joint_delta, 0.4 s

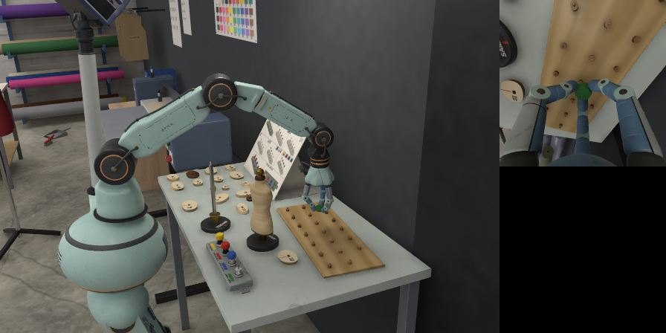R joints 13 51 69 1 56 1, 612 -144 95, 0 0 -100, 97 -25 0, 20, tips 0 -17 146, 16 9 147, -16 10 146. Torso joints 322. Base. Camera -75 -1383 782, 32 88 -35, 93 -35 -5

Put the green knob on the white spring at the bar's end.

R525477536501487110485t500516492i479487487m519489489 B500500500
